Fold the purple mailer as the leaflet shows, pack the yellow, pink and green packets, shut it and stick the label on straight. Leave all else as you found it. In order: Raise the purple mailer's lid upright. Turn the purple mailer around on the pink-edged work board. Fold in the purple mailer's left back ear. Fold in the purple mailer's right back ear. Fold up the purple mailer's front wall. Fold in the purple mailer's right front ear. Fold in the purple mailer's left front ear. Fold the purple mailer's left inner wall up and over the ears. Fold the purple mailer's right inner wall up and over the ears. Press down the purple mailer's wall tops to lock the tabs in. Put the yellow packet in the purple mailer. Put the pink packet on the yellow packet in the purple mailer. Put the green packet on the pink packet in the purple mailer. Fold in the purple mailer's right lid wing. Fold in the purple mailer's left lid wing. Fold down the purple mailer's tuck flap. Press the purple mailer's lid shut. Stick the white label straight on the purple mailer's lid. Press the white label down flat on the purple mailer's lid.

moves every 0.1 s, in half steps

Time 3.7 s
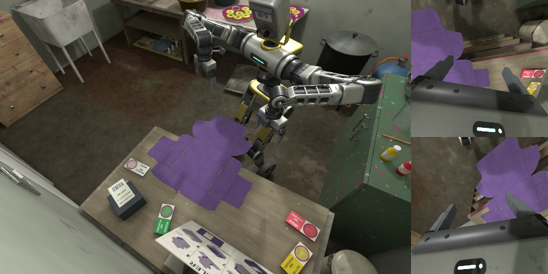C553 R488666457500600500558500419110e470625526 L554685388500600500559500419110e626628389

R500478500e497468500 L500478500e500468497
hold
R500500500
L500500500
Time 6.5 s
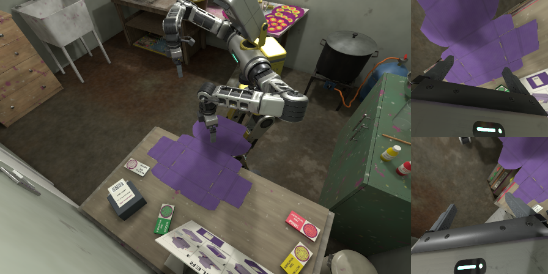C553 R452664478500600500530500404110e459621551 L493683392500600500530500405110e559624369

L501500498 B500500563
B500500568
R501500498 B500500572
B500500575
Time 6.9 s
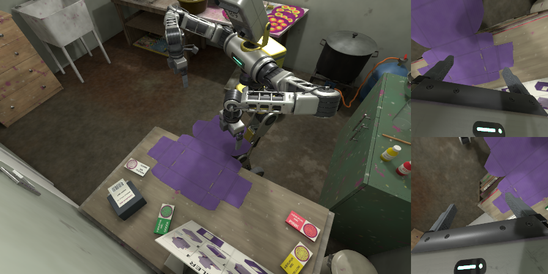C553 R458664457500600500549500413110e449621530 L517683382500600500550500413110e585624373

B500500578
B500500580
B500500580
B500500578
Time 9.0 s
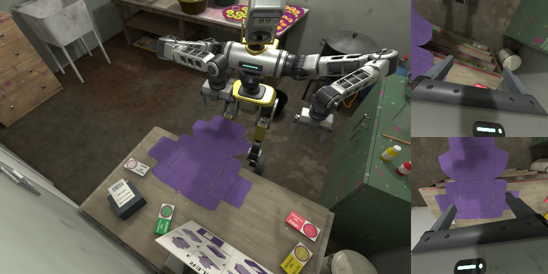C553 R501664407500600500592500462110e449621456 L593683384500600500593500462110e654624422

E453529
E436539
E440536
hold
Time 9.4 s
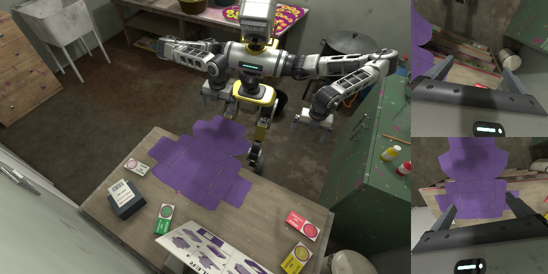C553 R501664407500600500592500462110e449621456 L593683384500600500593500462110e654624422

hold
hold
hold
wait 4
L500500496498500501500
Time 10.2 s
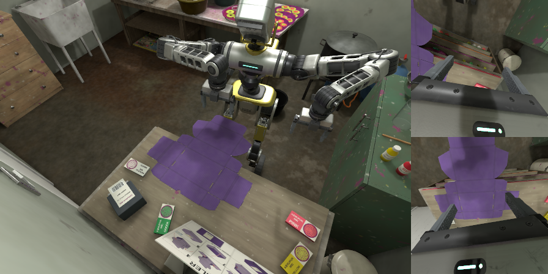C553 R501664407500600500592500462110e449621456 L593683384500600500593500462110e654624422

L499500487493502503500
L498502479486504503500
L497500471483506505500
L497498460477506507500e510508509
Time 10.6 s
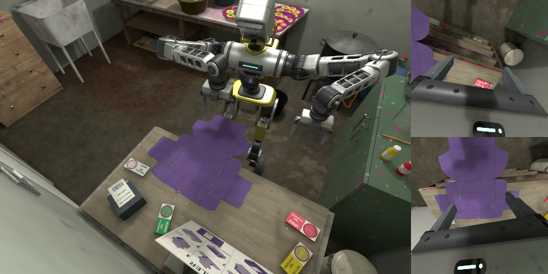C553 R501664407500600500592500462110e449621456 L593683379497600491591499460110e655625422

L495496452470508510500e512510513
L491492446463512511500e515516511
L488484440459516510500e515520511
L487478436454520510500e516524513
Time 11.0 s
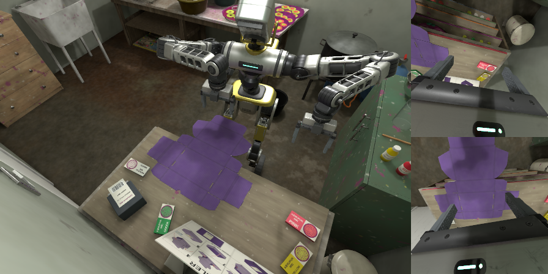C553 R501664407500600500592500462110e449621456 L591681367488593466588494453110e658628425

L481468434450524510500e518528512
L476460436446526511500e518530512
L470454443443532508500e518534512
L463452452440538505500e517540510
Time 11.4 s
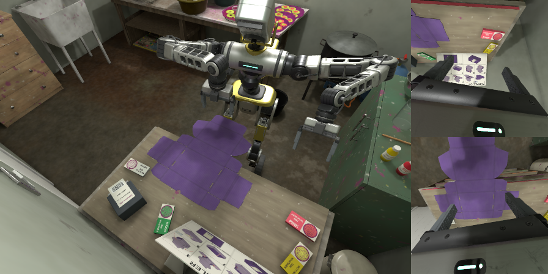C553 R501664407500600500592500462110e449621456 L586673353471572437577478440110e662635428

L457458464438544502500e517544510
L450474479439550495500e513544505
L451498496446550490500e510542504
L456522509455548486500e508536503
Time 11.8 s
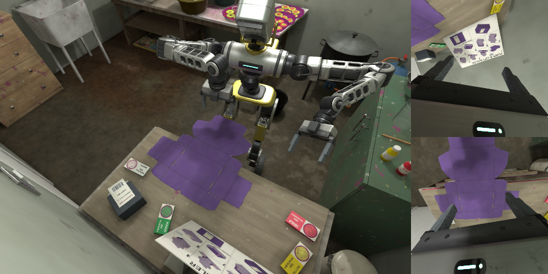C553 R501664407500600500592500462110e449621456 L576668349447542426552448433110e665643429

L461542520463546485500e505530502
L463552530468544485500e502528499
L463556541469542487500e502526499
L462556550469544489500e504524500
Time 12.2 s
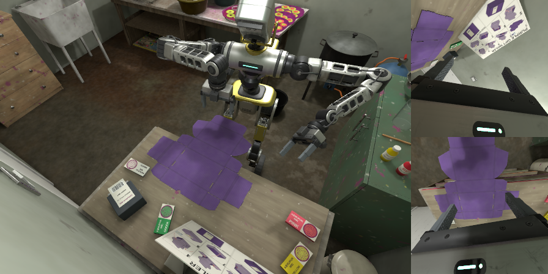C553 R501664407500600500592500462110e449621456 L567678355427530438522425437110e666650429

L462556561470546491500e498522496
L464554569469544493500e500522496
L467552576468544496500
L469546582469544498500
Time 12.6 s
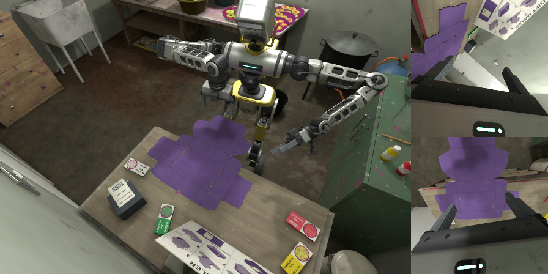C553 R501664407500600500592500462110e449621456 L559690370411522460499411454110e666656429

L474544589472544501500
L479538591474542504500e498518496
L485532589474538506500e497512493
L488524585477536507500e495512493
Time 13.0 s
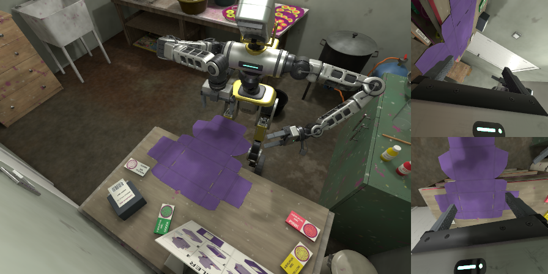C553 R501664407500600500592500462110e449621456 L554698389402514486490403476110e665660428

L491524584482534508500e498512494
L496522580484530509500e496512495
L499514570485526511500e496512495
L502512562487524510500e495510493
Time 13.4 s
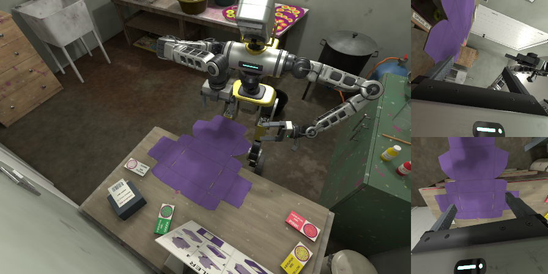C553 R501664407500600500592500462110e449621456 L552702407400506507493401492110e664662427

L504508552489520509500
L504506542492516508500
L503504533496512506500
L503502523497508503500
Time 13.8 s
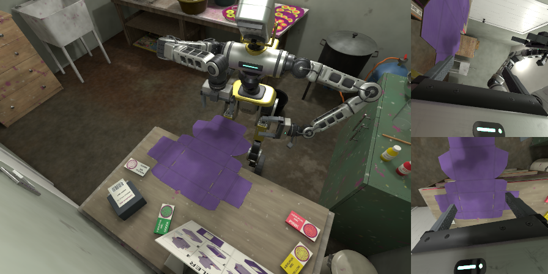C553 R501664407500600500592500462110e449621456 L553704416402501519499400499110e664664426

L503502512
L502502504498502501500
L500500500
hold
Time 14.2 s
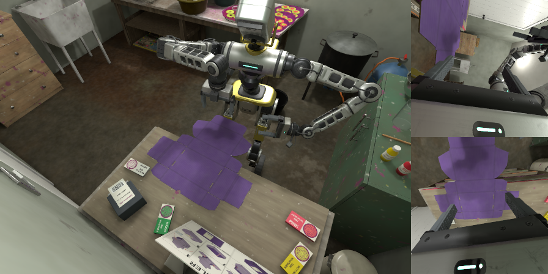C553 R501664407500600500592500462110e449621456 L554704418402500522500400501110e664664426

hold
R474518500504520488460 L500530500502500499460
R449536497509542475460 L500562500502500499460
R437544494511552469460 L497580499500500500460
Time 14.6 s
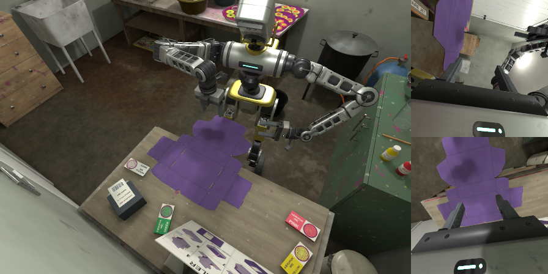C553 R493669407513599503582491444062e443626459 L553713418402500522500400500065e662668425

R438542491509556470460 L497586499500500500460e475550482
R444540491508560473460 L500584500e473548483
R445536488506560474468 L500578500
R445534486507558475500 L500568500
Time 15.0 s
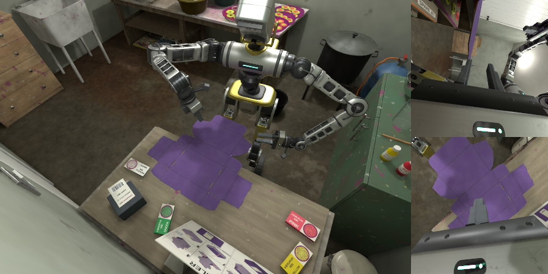C553 R481678404534594498546482413000e433635469 L553731418402500522500400500034e657679422

R443534489509558475500 L500554500
R443534487510558472500e473530546 L500530500
R440534486510558472500 L500510500
R437536489511558474500
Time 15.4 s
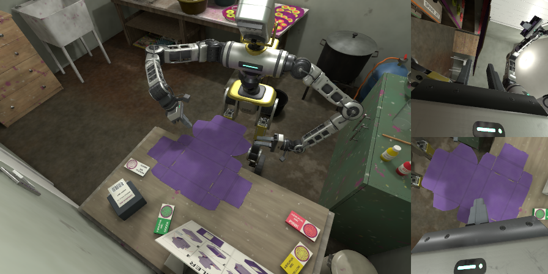C553 R468686401550586486500484401000e427642478 L553736418402500522500400500034e654684421

R435538490511558474500 L500500500
R431540490512560476500
R433546491512556478500
R448570495508542484500
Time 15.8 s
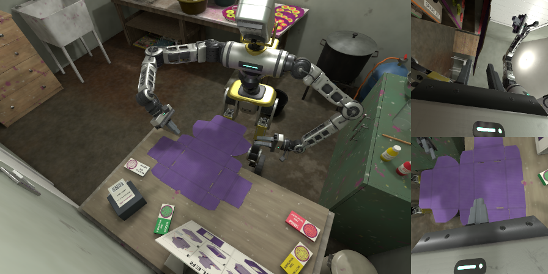C553 R453696399555578471456497410000e423649487 L553736418402500522500400500034e654684421

R469594498504526490500e496530512
R485600500503512497500
R496594500500504500500
R500580500
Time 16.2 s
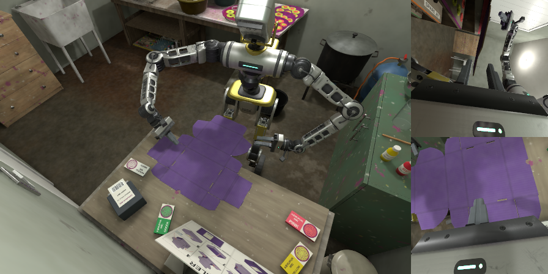C553 R450717399555577467449500414000e423657488 L553736418402500522500400500034e654684421

R502562499
R500536500
R500512500
hold
hold
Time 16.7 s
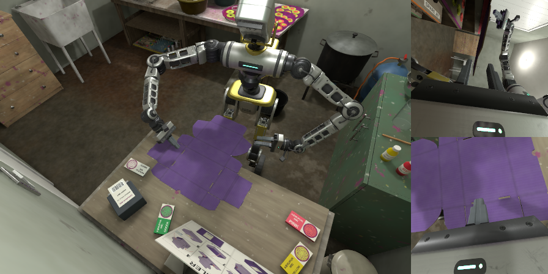C553 R450723399555577467449500414000e424660486 L553736418402500522500400500034e654684421

R500520500 L464500508
R500542500 L428500515
R500548500 L414498518
R500540500 L418500516
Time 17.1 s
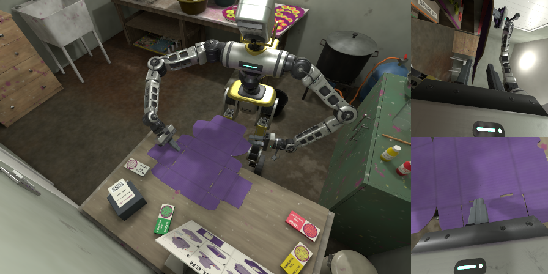C553 R450731399555577467449500414000e424663485 L541736420402500522500400500034e649690420

R499532498 L431500516
R500526500 L447500513
R500514500 L471500508e482512492
Le493502494
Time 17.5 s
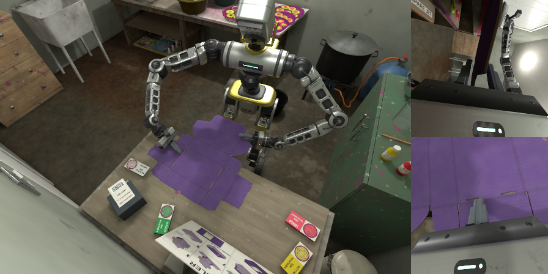C553 R450734399555576466449499414000e425666484 L529736423402500522500400500034e642696418

hold
L499500498500500500466
hold
hold
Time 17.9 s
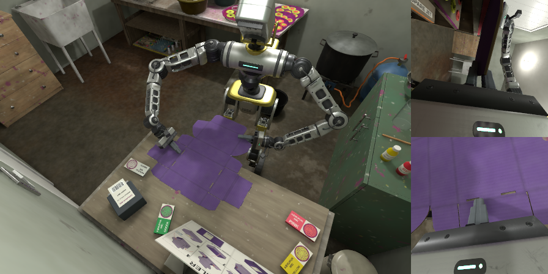C553 R450734399555576466449499414000e425666484 L529736423402500522500400500002e642696418

hold
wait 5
L498502496
hold
hold
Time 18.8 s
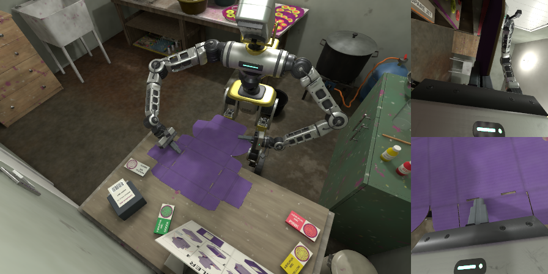C553 R450734399555576466449499414000e425666484 L529736423402500522500400500002e642696418

L497500499
L497498499502500499500
L497492499506500498500
L497484499508500494500
L497470497514500492500
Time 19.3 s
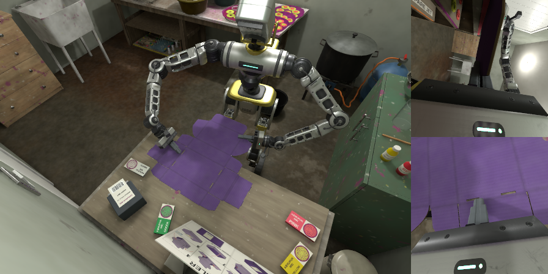C553 R450734399555576466449499414000e425666484 L529734423402501522498400496002e643695417

L496456495521500487500
L494442490527500482500
L489432485535500479500
L486424476540500477500
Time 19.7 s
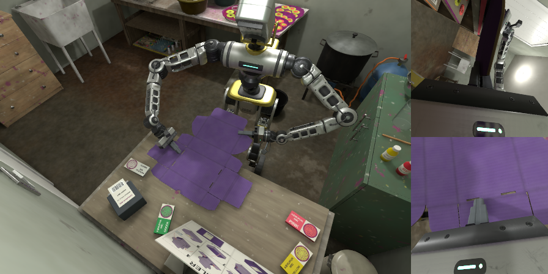C553 R450734399555576466449499414000e425666484 L528723422403511523484404476002e645684411

L480418467542500476500
L473418461544500475500e478420453
L468422455545500477500e469422457
L463426446547500476500e459424458
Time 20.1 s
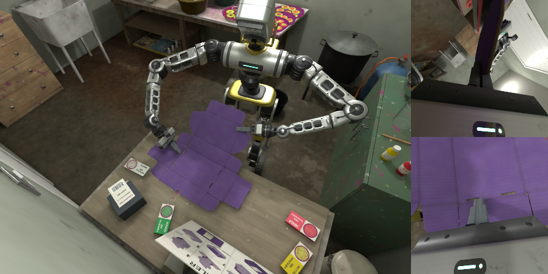C553 R450734399555576466448499414000e425666484 L523706414407523529465422447002e641665401

L457428438549500473500e446416457
L449436430549498471500
L447444424547498472500
L447458424544498475500
